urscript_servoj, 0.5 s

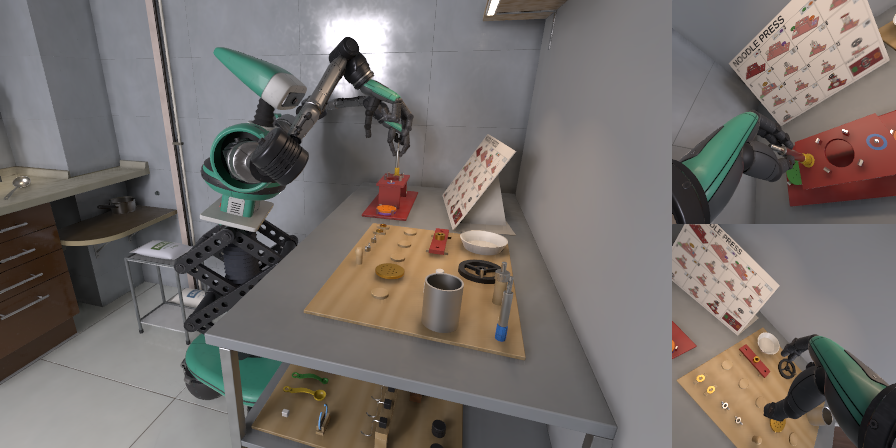R joints 117 62 -54 114 -97 105 -133, 471 -238 329, 5 0 -100, 100 0 5, 79, tips 15 0 124, 24 93 126, 7 94 125, -10 40 66, -21 39 60. L joints 146 61 -116 110 86 -69 47, 557 233 195, 0 0 -100, -100 3 0, 7, tips 16 -36 124, 23 -58 126, 5 -56 125, -10 -41 58, -22 -41 53. Torso joints 160. Base. Camera 387 -1265 447, -5 94 -35, 100 5 0
servoj([2.0394, 1.0754, -0.9511, 1.9843, -1.6917, 1.8371, -2.3185]) # right
rq_move(45) # right
set_thumb([0.015, 0.000, 0.124]) # right
set_index([0.024, 0.093, 0.126]) # right
set_middle([0.007, 0.094, 0.125]) # right
set_ring([-0.010, 0.040, 0.066]) # right
set_little([-0.021, 0.039, 0.060]) # right
servoj([2.5510, 1.0675, -2.0196, 1.9242, 1.5014, -1.2038, 0.8256]) # left
rq_move(238) # left
set_thumb([0.016, -0.036, 0.124]) # left
set_index([0.023, -0.058, 0.126]) # left
set_middle([0.005, -0.056, 0.125]) # left
set_ring([-0.010, -0.041, 0.058]) # left
set_little([-0.022, -0.041, 0.053]) # left
set_torso([0.160])
set_base([0.000, 0.000, 0.0000])

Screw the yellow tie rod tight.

servoj([2.0433, 1.0747, -0.9490, 1.9831, -1.6902, 1.8404, -2.3192]) # right
rq_move(44) # right
set_index([0.024, 0.094, 0.125]) # right
servoj([2.3320, 1.0547, -1.8511, 1.5670, 2.1876, -1.2202, -0.6230]) # left
rq_move(255) # left
set_thumb([0.016, -0.054, 0.117]) # left
set_index([0.022, -0.048, 0.122]) # left
set_middle([0.005, -0.049, 0.121]) # left
set_ring([-0.010, -0.043, 0.056]) # left
set_little([-0.022, -0.042, 0.051]) # left
set_torso([0.159])
set_base([0.000, 0.000, 0.0001])
